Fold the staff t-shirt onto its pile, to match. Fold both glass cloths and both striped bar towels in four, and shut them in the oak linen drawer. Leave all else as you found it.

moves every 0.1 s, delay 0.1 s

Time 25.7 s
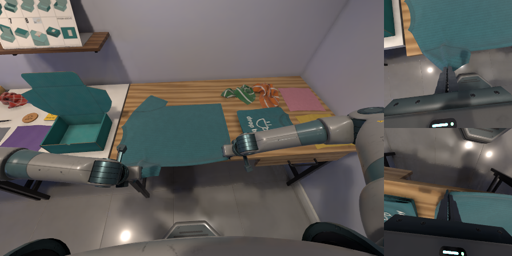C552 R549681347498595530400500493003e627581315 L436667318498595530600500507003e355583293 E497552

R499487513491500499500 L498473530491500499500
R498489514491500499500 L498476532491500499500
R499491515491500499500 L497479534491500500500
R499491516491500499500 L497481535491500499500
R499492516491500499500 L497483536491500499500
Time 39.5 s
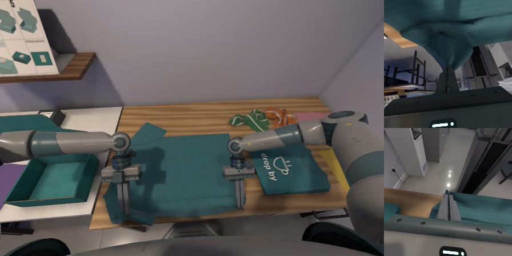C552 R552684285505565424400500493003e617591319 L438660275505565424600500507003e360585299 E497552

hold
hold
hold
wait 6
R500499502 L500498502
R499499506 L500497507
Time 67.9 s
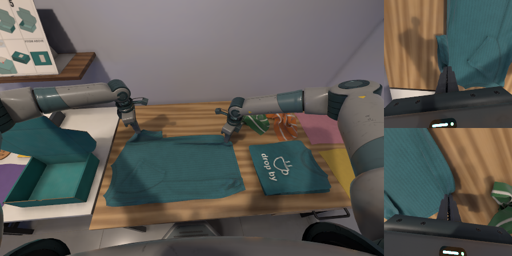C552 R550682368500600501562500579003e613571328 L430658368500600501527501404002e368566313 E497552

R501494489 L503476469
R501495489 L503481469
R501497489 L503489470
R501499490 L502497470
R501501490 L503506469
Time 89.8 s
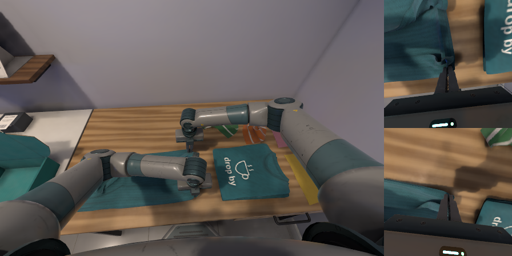C552 R497685354499600500600501507004e577592336 L502685300500600500600500507004e419626308 E497552

R502495499 L502495498
R504489500 L504490498
R508482500 L508482498e509493509
R512475500 L512476497e514486517
R516472500 L516472497e520478524
R519471500 L519471496e523473528
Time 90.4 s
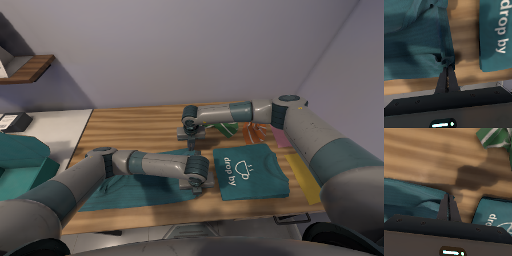C552 R500678355499600500600501507004e582588336 L505678299500600500600500507004e424622313 E497552

R521474501500500499500 L521474497499500499500e524471528
R523479501500500498500e517483501 L523479498499500498500e523471526
R524483501500500496500 L524483499499500497500e519474521
R525485501500500495500 L525486500500500495500e516481514
R527487501500500494500 L526487500500500494500
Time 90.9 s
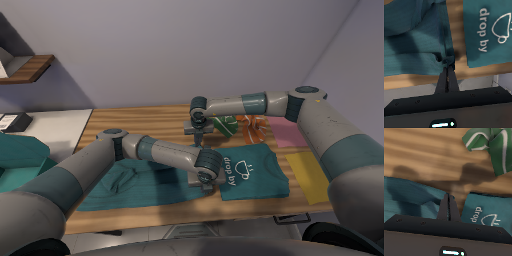C552 R510669355502600500600498507004e589580337 L515669298502600500600498507004e434610323 E497552

R529489501500500494500 L528489499500500493500
R531490501500500493500 L530489500500500493500
R533491501501500493500 L533490501500500493500
R534491501501500493500 L534492501500500493500
R536493502501500493500 L535493501501500493500
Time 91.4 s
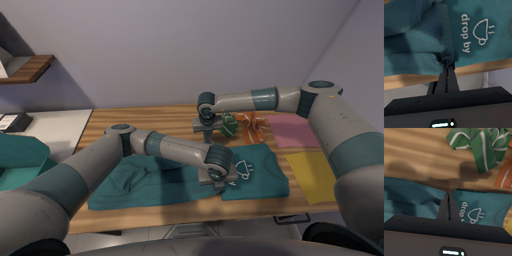C552 R523664356511599501599489507004e597576335 L528664299511599500599489507004e441610323 E497552

R536494502500500494500 L535495501501500494500
R534496502500500494500 L534495501501500494500
R527497501500500495500 L527497500500500495500e516499499
R520498500 L519498500500500496500
L510499500
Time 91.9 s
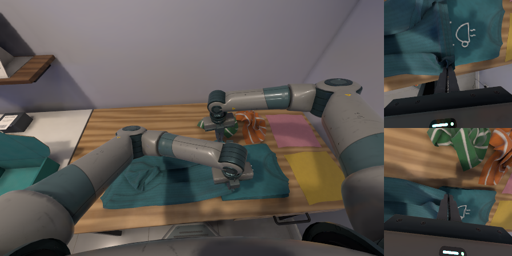C552 R538663357519598501598481507003e603573333 L542662300519598501598481507004e449610322 E497552

R504499500
R500499499501500499500
hold
hold
hold
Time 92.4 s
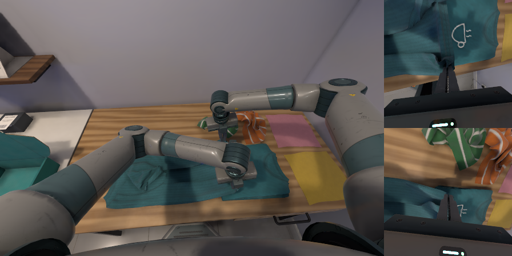C552 R540663357520598501598480507003e604573333 L544662300521598501598479507004e450610322 E497552

hold
hold
L498499498
hold
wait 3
B500496500
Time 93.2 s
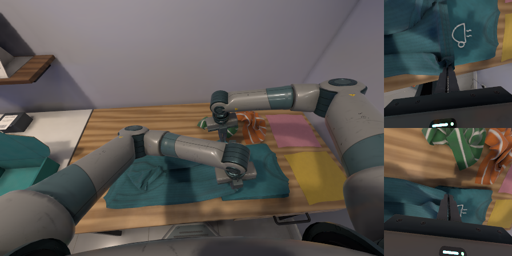C552 R540663357520598501598480507003e604573333 L544662300521598501598479507004e450610322 E497552

B500486500
L501499499 B501472500
R503499500500500500500 B502458500
B502449500
R505500500 B501446500
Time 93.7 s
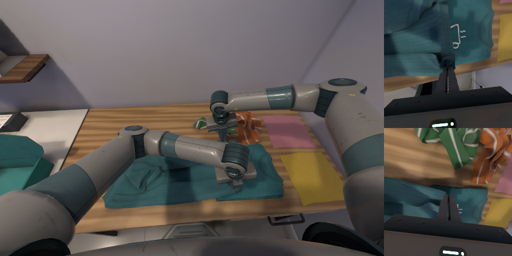C552 R541662357521598501598479507003e609573333 L545662300521598501597479507004e455610323 E497552

B501448500
B501455500
B501467500
B501481500
hold
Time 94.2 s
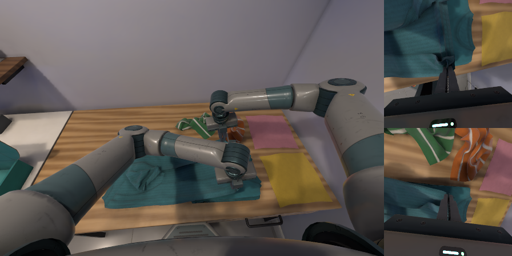C552 R538663357520598501598480507003e602573333 L543662300520598501598480507004e448610322 E497552

hold
hold
R501499499
hold
hold
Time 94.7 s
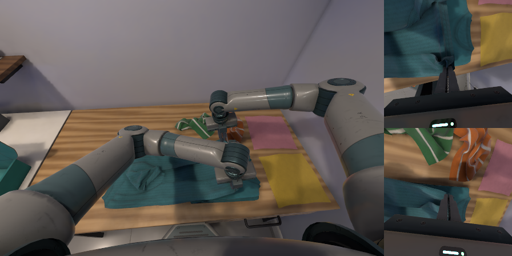C552 R540662357521598501598479507003e605573333 L544662300521598501598479507004e451610322 E497552

hold
hold
hold
hold
hold
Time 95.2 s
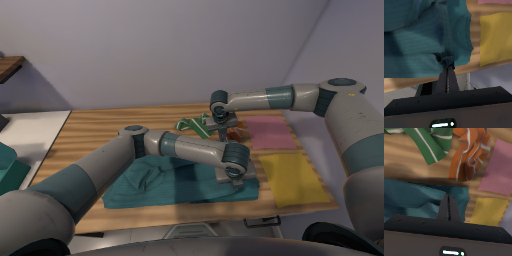C552 R540662357520598501598480507003e604573333 L544662300521598501598479507004e450610322 E497552

hold
L499499499
hold
R500499499 L500499499
R504499499500500499500 L504499499500500499500
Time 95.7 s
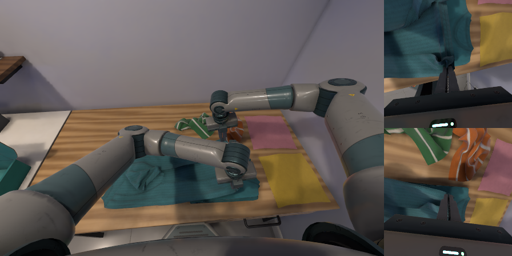C552 R540662357520598501598480507003e604573333 L544662300521598501598479507004e450610322 E497552

R511500499500500498500 L511500499500500498500
R517501500501500496500 L517501499500500496500
R521503501501500495500 L520503499500500495500
R522505501501500495500 L521505499500500494500
R521506500500500495500 L520507500500500494500
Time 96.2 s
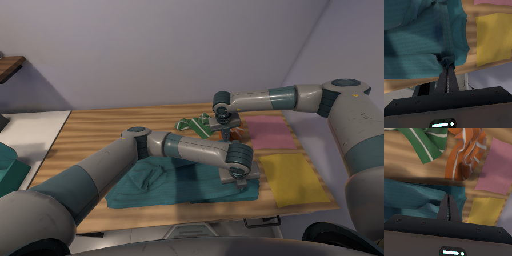C552 R546663357524597501597476507003e607573331 L550663300524597501597476507004e453612321 E497552

R518508500501500495500 L517508500500500494500
R515510500501500495500 L515511499
R513514501 L512514499501500497500
R511518501 L511518500
R509522501 L509522500e504507494
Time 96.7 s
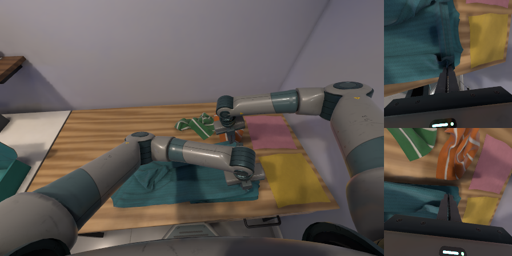C552 R554669358530595501595470507003e609575330 L558668300530595501595470507004e456616317 E497552

R506524500 L506524500
R503524500 L503524499
R500522500 L500522499
R499521500 L499521499
R498517500 L498518499
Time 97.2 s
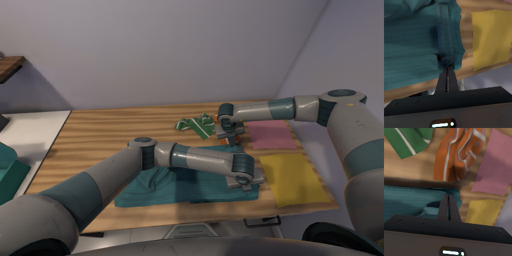C552 R556679358530595501595470506003e607581328 L560679301531595501595469507004e456620314 E497552

R498513500 L498514499
R499508499 L498509500
hold
hold
hold
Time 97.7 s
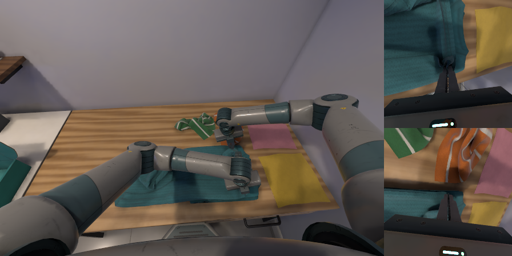C552 R556684359530595502595470507003e607583329 L560683301531595501595469507004e455621313 E497552

R500502499500500500510 L499503500499500500510
R501502499500500500508 L500503500500500501508
R501503498500500501512 L501503500500500501513
R505503499e503498499 L504503500
R508503499500500501518 L506504500500500501514
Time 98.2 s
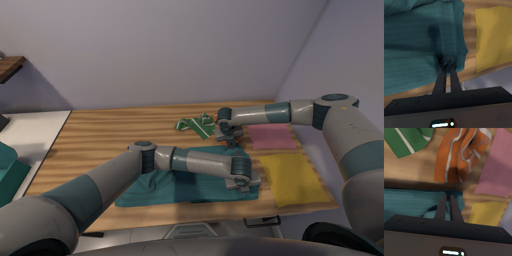C552 R557683359531595502595469507024e607582329 L561683301531595501595469507023e457621314 E497552

R511503499 L510503500
R512505498500500500505 L511504501500499500505
R515505498 L513504501e512499499
R515505498 L513505501
R513505499 L511505500
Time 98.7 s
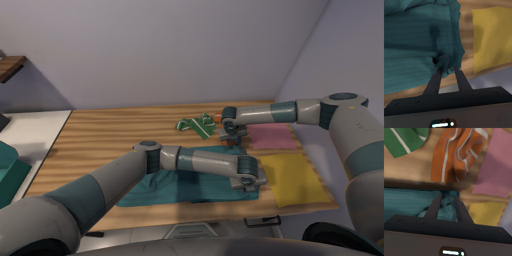C551 R561682359529596502595471507040e613581327 L566682302530595501595470507040e463619314 E497552

hold
R507505498
hold
hold
hold
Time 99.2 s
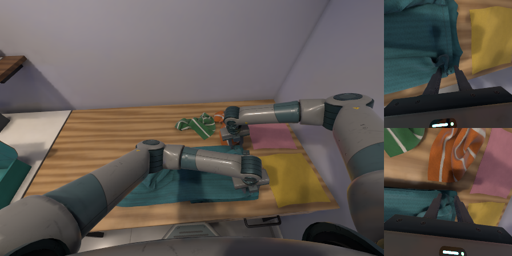C552 R563682359528596502596472507040e613580327 L567682302529596501595471507040e464619313 E497552

R506498498 L503497500
R506490498 L504489500
R505478498 L504478500500501499500
R501468498500498500500 L501468498501502500500
R496465498499494503500 L495466498501506503500
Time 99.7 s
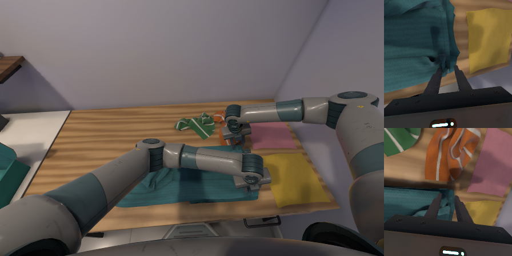C552 R563676358529596502595471507040e614577325 L567676301530595501595470506040e463617314 E497552

R491470497498489506500 L490470497501510506500
R486475497497486508500 L484475498502513508500e508473517
R480478496497485508500 L479479498502514509500
R473480495497485509500e499488503 L471481498502514510500
R466482494497485509500 L464483497501514510500
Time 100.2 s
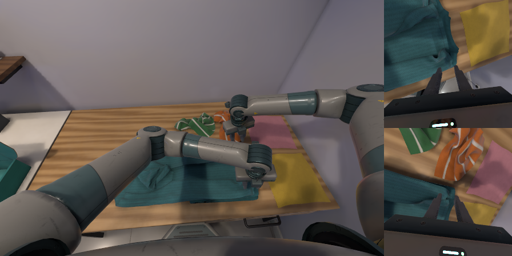C552 R557665358518598503595482527040e618570324 L560665301519598499597481488040e465607321 E497552

R458485493497485509500 L456485496501514510500
R454487493497486509500 L451488495502514510500
R450490492497486509500 L448491495502513509500
R451493492497487508500 L448493495501512509500
R458496492498490507500 L456496496501510507500
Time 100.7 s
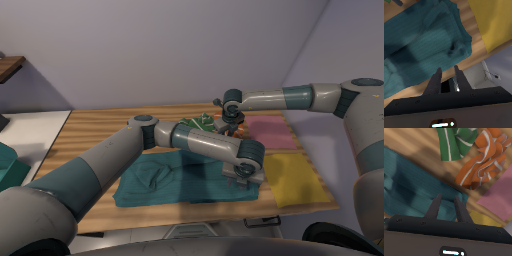C552 R538660355504600501588496548040e612570329 L540660299505600500595495468040e457601327 E497552

R468497495499493505500 L466498497500507506500e483490508
R482498496 L480499498500504504500e490493505
R493499498500498501500
hold
hold
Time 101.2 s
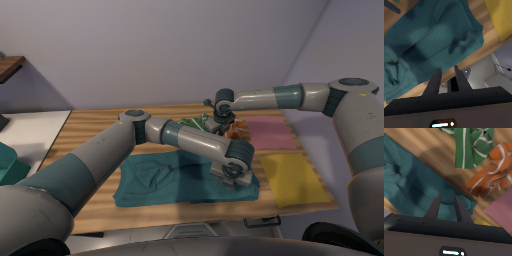C552 R530660354499600501584500554040e609571331 L531660299500600500592500461040e453598329 E497552

hold
hold
hold
R498499498
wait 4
B498505499
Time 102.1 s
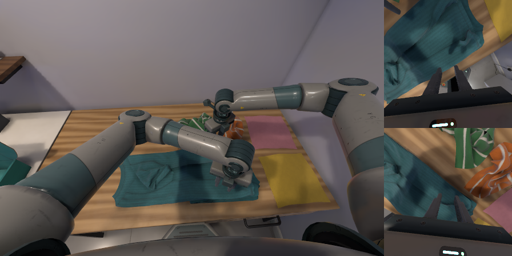C552 R529660354499600501584500554040e608571331 L531660299500600500592500461040e453598329 E497552

B496515497
R497499498500500500500 B492525495
B489535494
B487544493
B485551491
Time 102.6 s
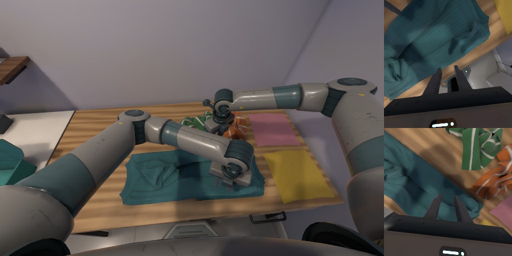C552 R528660353499600500584501554040e607571331 L530660299499600500592500461040e451598329 E497552

B483557490
B482561489
B481564489
B481564489
B481563489
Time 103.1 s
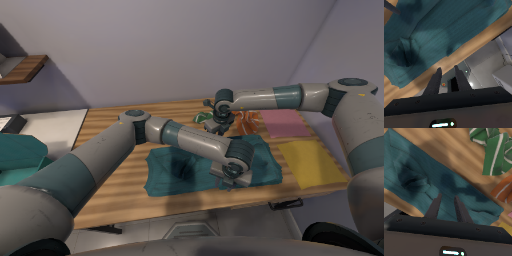C552 R529660354499600500584501554040e608571331 L531660299500600500592500461040e453598329 E497552

B482561489
B483557490
L500500499 B485550491
B487542492
B489534494
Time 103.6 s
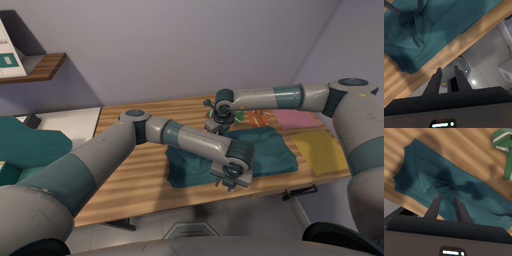C552 R530660354499600500584500554040e610571331 L532660299500600500592500461040e454598329 E497552

B492525496
B496514497
hold
hold
hold
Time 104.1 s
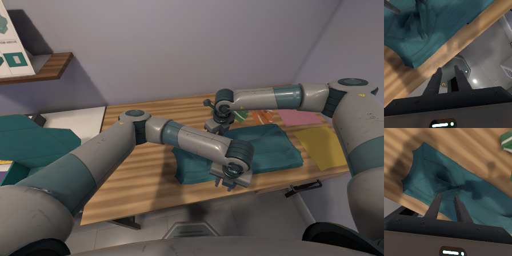C552 R529660354499600500584500554040e609571331 L532660299500600500592500461040e453598329 E497552

hold
hold
hold
hold
hold
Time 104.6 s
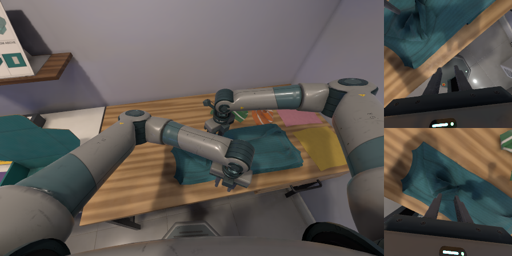C552 R529660354499600500584500554040e609571331 L531660299500600500592500461040e453598329 E497552

hold
R500499499
hold
hold
R496500500500498499500 L496500500501501499500
R493502501499496498500 L494502502503503497500
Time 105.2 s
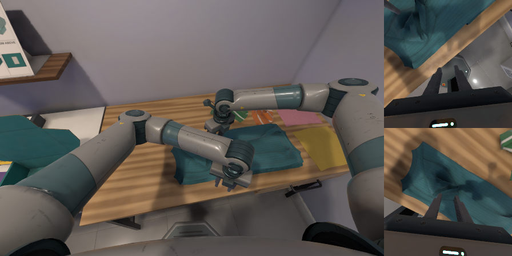C552 R529660354499600500584500554040e608571331 L531660299500600500592500461040e453598329 E497552

R487505502499493497500 L489505504505505495500
R483507504498491496500 L484507506507507493500
R479508505498489495500 L480509508508509492500
R477509506497487494500 L479509509509510491500
R476509506497487494500 L479509508509511490500
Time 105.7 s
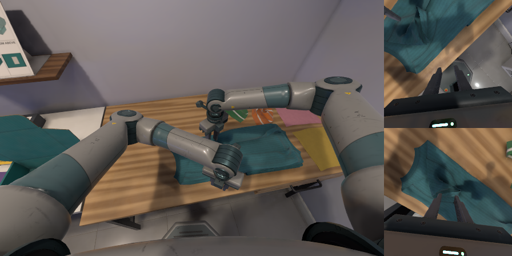C552 R523663356505600498577498564040e597573336 L526663302509599508588496452040e440599329 E497552

R476510506497486494500 L479509508510511490500
R476510506498487495500 L479510508510511490500
R476510505498486495500 L479510509510511490500
R477509505498486495500 L479510509509511490500
R476509506497486494500 L479509509509511490500
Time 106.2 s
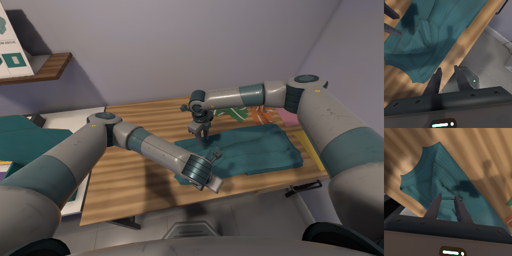C552 R513668359514599495561495579040e579575341 L517668306527594520577491437040e420601327 E497552

R476510506497487494500 L479509509510510490500e448499486
R476510506497487494500 L479509508510510490500
R477510506498487495500 L479510509510511490500
R478509506498486495500 L479510508510511490500
R478509506498486495500 L479510509510511490500
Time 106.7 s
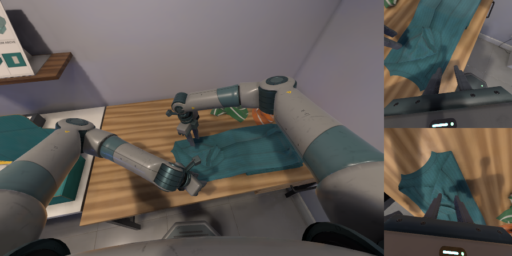C552 R503673362524597494543495590040e561578342 L508672311544586527564490424040e398601319 E497552

R477510506498486494500 L480510508509511490500
R477510506498486494500 L480509509509511490500
R477510506498486494500 L480509509510510490500
R477509506498487495500 L480509509510510490500
R478510506498487495500 L480510508510510490500
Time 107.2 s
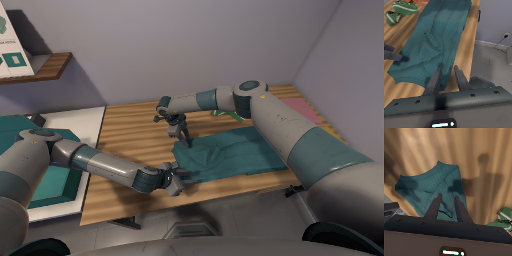C552 R493678365534594496523496597040e541581340 L499677315561573530550493413040e377600306 E497552

R479509506498487495500 L481509509509510491500
R481508505498488495500 L483509508508509492500
R485506504498490496500 L487506506507508493500
R490504503499493498500 L490505503505506495500
R495502501500496499500
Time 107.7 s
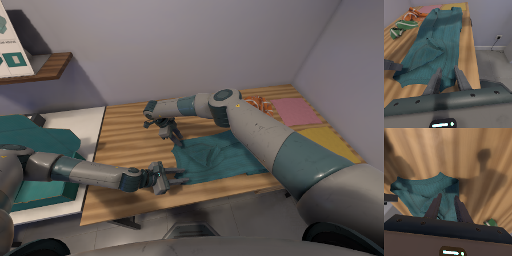C552 R484682368541591498505500600040e525585334 L492681319574561528536499407040e367600295 E497552

L499500500
hold
hold
hold
hold
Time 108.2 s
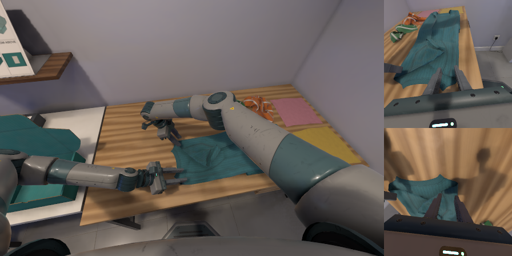C552 R483682369542591499503500600040e524585334 L491681319576559528535500406040e366601294 E497552

R502498499
R503498499 L502499500
R504499499
hold
hold
hold
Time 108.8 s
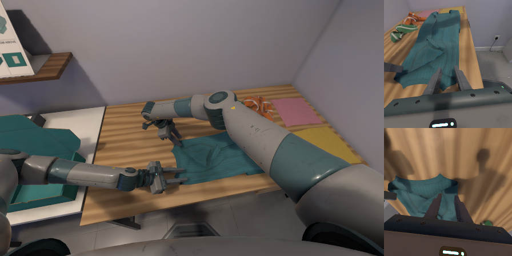C552 R484682369542591499503499600040e525585334 L491681320576559528535500406040e366601294 E497552

R501500498 L501501499
R501502499 L501504499
R502506499 L502507499
R503509499 L502510500500500500503
R503512499 L502512500
R503513500 L502514500
